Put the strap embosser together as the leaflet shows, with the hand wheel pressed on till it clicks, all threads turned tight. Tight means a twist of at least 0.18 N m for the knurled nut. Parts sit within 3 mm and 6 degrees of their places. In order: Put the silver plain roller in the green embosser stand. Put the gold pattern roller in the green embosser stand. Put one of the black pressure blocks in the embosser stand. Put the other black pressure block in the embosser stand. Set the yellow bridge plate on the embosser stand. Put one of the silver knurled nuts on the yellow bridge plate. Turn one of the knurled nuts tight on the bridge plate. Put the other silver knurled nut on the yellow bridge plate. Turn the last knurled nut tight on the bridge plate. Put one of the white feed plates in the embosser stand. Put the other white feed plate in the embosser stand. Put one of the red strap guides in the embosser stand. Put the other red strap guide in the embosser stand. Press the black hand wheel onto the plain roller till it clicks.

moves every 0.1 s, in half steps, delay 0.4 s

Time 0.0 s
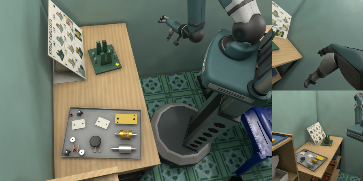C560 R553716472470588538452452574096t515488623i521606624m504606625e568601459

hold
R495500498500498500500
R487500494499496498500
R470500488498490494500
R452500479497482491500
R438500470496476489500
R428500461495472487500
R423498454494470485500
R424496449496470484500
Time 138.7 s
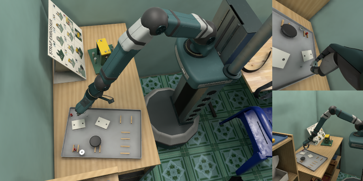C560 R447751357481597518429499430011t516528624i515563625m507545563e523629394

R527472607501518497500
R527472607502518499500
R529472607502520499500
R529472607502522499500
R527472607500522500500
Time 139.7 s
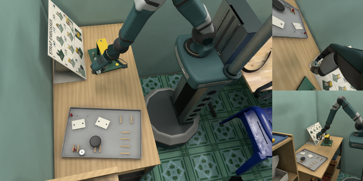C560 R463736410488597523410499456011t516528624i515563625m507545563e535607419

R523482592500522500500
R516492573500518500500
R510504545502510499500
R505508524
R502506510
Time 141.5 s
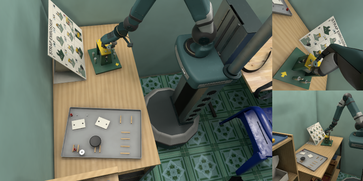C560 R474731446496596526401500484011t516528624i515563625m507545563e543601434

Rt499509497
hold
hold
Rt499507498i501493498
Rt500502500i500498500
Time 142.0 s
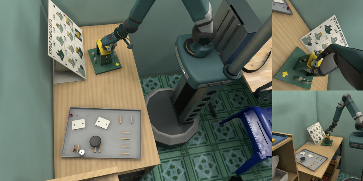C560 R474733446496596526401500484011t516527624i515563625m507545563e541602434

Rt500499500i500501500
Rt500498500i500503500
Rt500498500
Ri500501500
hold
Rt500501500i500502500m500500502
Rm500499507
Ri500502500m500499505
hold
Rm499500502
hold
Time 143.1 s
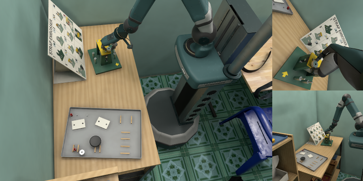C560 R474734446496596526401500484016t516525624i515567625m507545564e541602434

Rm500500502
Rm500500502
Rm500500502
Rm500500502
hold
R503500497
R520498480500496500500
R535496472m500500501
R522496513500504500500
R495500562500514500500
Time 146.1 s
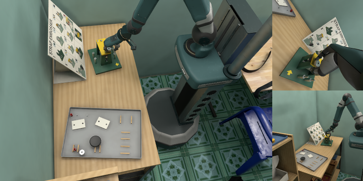C560 R477733446495596526401499485018t516526624i516576627m507543574e543601433

R539498443
R554498484500500500500t510511500
R536502540499512498500t504506499
R501502577500518500500t501502500
R464502558t499500500i499497499
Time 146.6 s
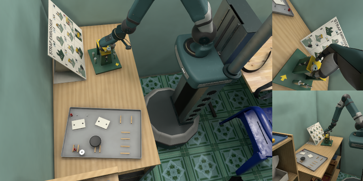C560 R472733442495596526402500480023t510518625i515568626m507543574e540603433

R447502519499502498500i500492498
R464498460500490500500t499499500i500498499
R500500425500482500500
R539498443
R554498484501500502500t510511499
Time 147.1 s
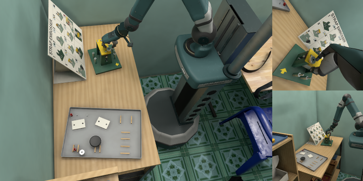C560 R473734451497597526401500488015t516526625i515569626m507543574e541602436

R536500540500512500500
R501502577500518500500t501501500
R462502559t499500500i499497500
R447502519499502498500i500492499
R466498459500488500500t499500500i500498500
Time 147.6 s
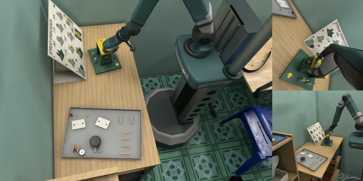C560 R478733442495596526402500482015t516525624i515568625m507543574e542601432

R502500425500482500500
R539498443t505503500
R554498484501500502500t511511500
R535500543500512500500t504505500
R501502577500518500500t501501500
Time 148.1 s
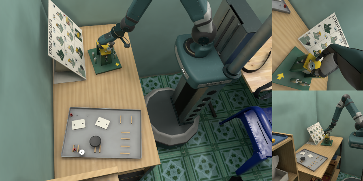C560 R470734446496597526401500483022t506518624i515568625m507543574e539603435

R462502559t499500500
R447502518499502498500i500492499
R466498461500490500500i500498500
R503500427500482500500
R539498443
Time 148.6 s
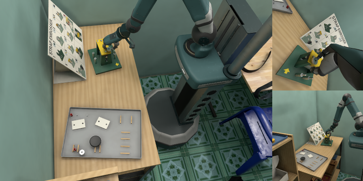C560 R476734450496596526401500488017t516526625i515572626m507543574e542601435

R554498484501500502500t510510499
R534502541500512500500t503505499
R500502575500518500500t500501500
R464502558
R449502519499502498500i499492498
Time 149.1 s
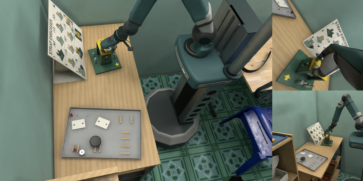C560 R475733441495596526402500480017t514524625i515568626m507543574e541602432

R465498462500488500500i500498499
R500500425500482500500
R538498441
R554498484501500502500t510511499
R534500541500512500500t504505499
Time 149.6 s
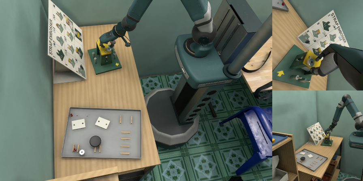C560 R470734450497597526401500487015t515525625i515568625m507543574e540603436

R505500577500518500500t501501500
R494502564499514498500t499499500i499497500
R502502533499508498500i499491499
Ri500497500
R501500502i500499500
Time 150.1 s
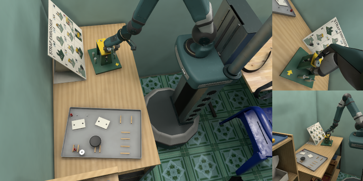C560 R477733446495596526401499485018t516526624i516575626m507543574e542601433

Ri500501500
hold
hold
R500500500
hold
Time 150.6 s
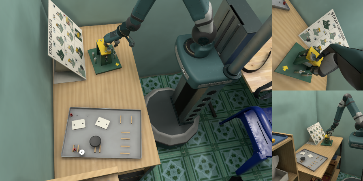C560 R477734452498597526401500490015t515525624i515568625m507543574e542602437

hold
R470500494500496500500
R445500484500492500500
R460500451500486500500
R499500423500482500500
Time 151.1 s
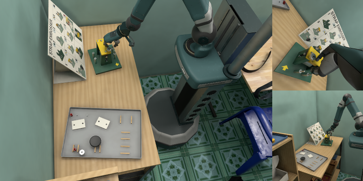C560 R477734452498597526401500490016t515525624i515568625m507543574e542602437

R540498440t504503500
R556498484501500502500t510511500
R535502543500512500500t504506500
R501502577498520501500t501501500
R464502558
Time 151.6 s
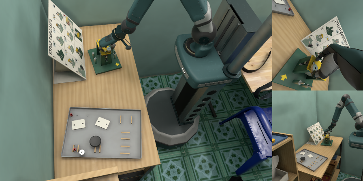C560 R472734442495596526402501480023t510517625i515568625m507543574e539603433

R449502517500500500500t499499500i500492499
R465498462502488499500i500497500
R501500427500482500500i500499500
R539498443
R554498484500500500500t509510499
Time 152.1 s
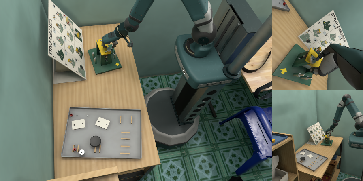C560 R473734451496597526401499488016t516526624i515570625m507543574e541603436

R534500541500512500500t503505499
R501500577500518500500t501501500
R464502558t499500500
R447502519499502498500i499491499
R464500460500490500500i500498500
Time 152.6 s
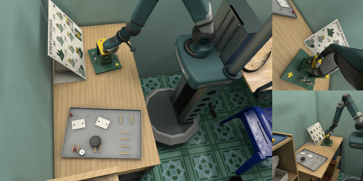C560 R478734442495596526402500481016t516525624i515568625m507543574e542602432

R500500425500482500500
R539498443
R554496484501500502500t510510500
R536502540500512500500
R501502577500518500500t501501500
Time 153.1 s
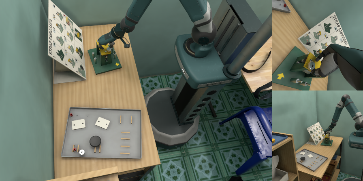C560 R470735446496597526401500483022t506519624i515568625m507543574e539604435

R463502561
R447502519499502498500i499491499
R464500460500488500500i500498499
R500500425500482500500
R541498442i500501500
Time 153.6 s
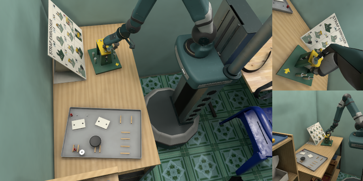C560 R476734450496596526401500488017t516526624i515572626m507543574e542602435

R554496484501500502500t509511499
R535500543500512500500
R501502577500518500500t501501500
R464504558t499500500
R449502517500502500500i500491499
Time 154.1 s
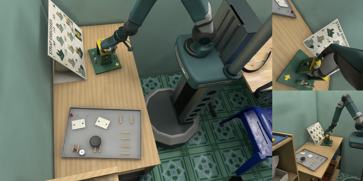C560 R475734441495596526402500480018t514523625i515568625m507543574e540603432

R464498460500490500500t499500500i500497499
R500500425500482500500i500499500
R539498443
R554496484501500502500t510510500
R534500541500512500500
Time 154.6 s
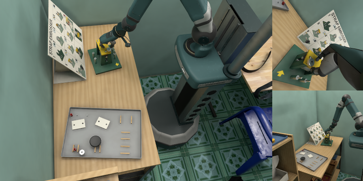C560 R470734450496597526401500487015t515526624i515568625m507543574e539604436

R501502577499518498500t501501500
R463504561499512498500
R448504521500502500500i500492499
R465498462500488500500i500498499
R498498426500482500500
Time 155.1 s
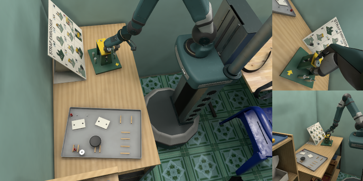C560 R477734446495596526401499484018t516526624i516575626m507543574e542601433

R523498447
R527498488501500502500t511511500
R517500517500506500500
R505500524500506500500t501502500
R498500518500504500500
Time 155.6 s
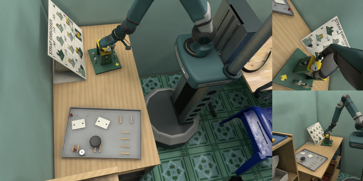C560 R472735442495596526402500480024t509516625i515568625m507543574e539604433

R498500511t499499500i500500501
R499500509500502500500
R500500506
hold
hold
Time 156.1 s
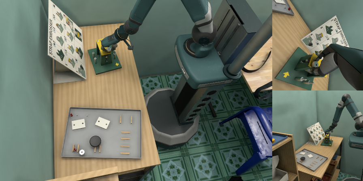C560 R474734445495596526401500483015t516526625i515568625m507543574e540603434

hold
R500500500
hold
R501500497
hold
hold
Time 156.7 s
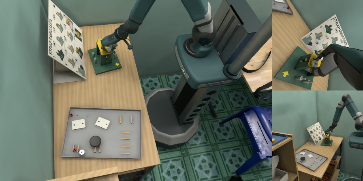C560 R474734446495596526401500484015t515525625i515568626m507543574e540603434

hold
R498502501493508498500t500498500i500502499
R499504503489516498500
R499502503491512499500t500499500
Rt500506500i500497500
Rt500506500i500497501
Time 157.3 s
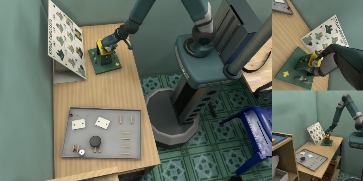C560 R474734446495596526401500484015t515525625i515568626m507543574e540603434

Rt500506500
Rt500500499i500496500
Ri500494500
Ri500493500
Ri500496500
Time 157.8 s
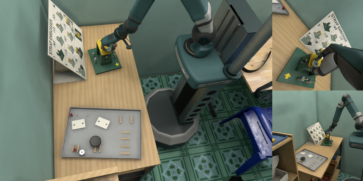C560 R474735446498598521400500491013t515527625i515568625m507543574e540603435

Rt501513497i502487495m500500499
Rt502526491i504475489m500500497
Rt504535486i507466483
R502500499497502499500t504532488i506470486m500500497
R501500502491514499500t503524492i504477491m500500497
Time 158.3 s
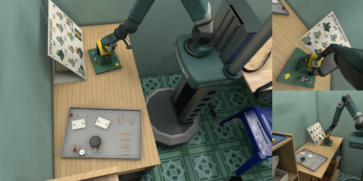C560 R474735446498598521400499491012t515526624i515564626m507543574e540603435

R500500504483526500500t502517495i503483494m500500497
R500500504477532500500t503520493i503480492m500500497
R502500506477534500500t504524492i504476491m500500497
R503500508477534502500t506527490i505473489m500500497
R503500508478534504500t508530488i506470486m500500497
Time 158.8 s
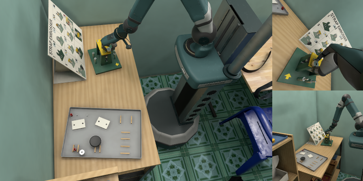C560 R474735446499598518400500495009t514529624i515563625m507543570e540603435

R503500508477534506500t509533486i506467484m500500497
R503500508477534508500t510533486i506467484m500501498
R505500509478534510500t511533486m500501498
R505502507478532510500
R505502507478532510500
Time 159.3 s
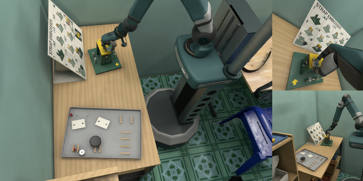C560 R474735446500600498403500524009t511529623i515563625m507544566e540603436

R507502508479530512500t514532486
R507502506481528513500
R507502506483526513500t516532486
R505502507488518509500
hold
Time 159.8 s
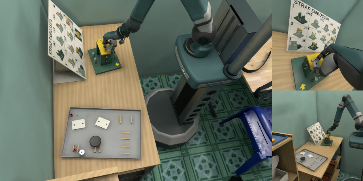C560 R474735446488597480414500551008t508530623i517563625m507545563e540603437

R505500507
hold
R500500500500500500500
hold
hold
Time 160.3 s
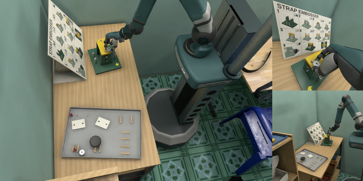C560 R474735446475593471424500565008t514530623i518563626m507545563e539604438

Rt503528487i505469484
Rt494523489i505470484
Rt493509497
Ri506472485
Rt494508497i506471485
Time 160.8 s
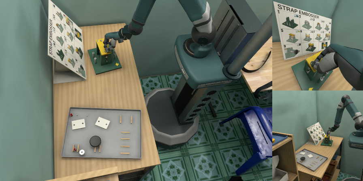C560 R472735446474592471424499565000t526550616i517555624m507545563e538605438

Rt496506497i506472486
Rt494495502i503484493m500500502
Rt491478506i499504500m499499507
Rt490469507i498515502
Rt489468507i498517502m500500509
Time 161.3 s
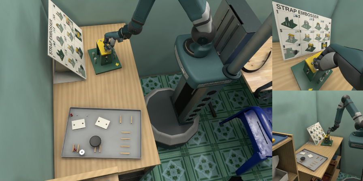C560 R472735446474592471424499565000t526555616i516555624m507545563e538605438

Rt487465508
R520500497t485462508i499505500m500499503
Rt483459507i499500500m500500502
Rt481457506i500499500
Rt480464502
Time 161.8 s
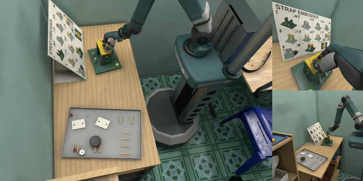C560 R471735447474592471425499566000t526548616i515570626m506544572e538605438

Rt497500501
Rt505516501
Rt508520501
hold
hold
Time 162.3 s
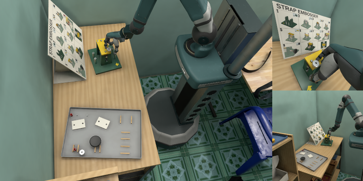C560 R474735446475592471424500566040t507503623i514571626m507544575e539604438

hold
R498498501514482491500t500501500
R496498501527462481500
R496498500535450479500t500501500
R496498495537446480500
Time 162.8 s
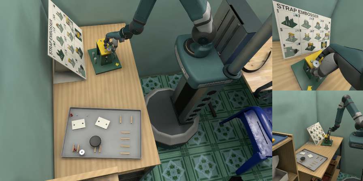C560 R474735446475592471424500565020t515523624i514571626m507544575e539604438

R497498492539442485500
R497498491539442490500
R498500490540442494500
R501500491537446497500t500505500i500492500
R502500493525466499500
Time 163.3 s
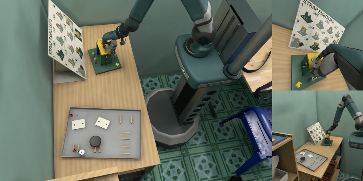C560 R474735447497600492406500533019t515524624i514571626m507544575e540603437

Ri500491500
Rt500504500
R500502500t500506499i501490498m500500499
R500502500500500500500t502519494i504477492m500500497
Rt504531487i507466483
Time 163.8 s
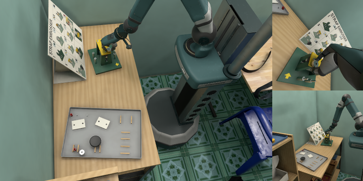C560 R474735446498598521400500491012t515527624i515566627m507544575e540603435

Rt504535485i507463481m500500497
R502500499497502499500t504536484i508462480m500500497
R503500501491514499500i507463481m500500497
R501500504482524498500i507463481m500500497
R501500504477532500500m500500497
R502500506477534502500
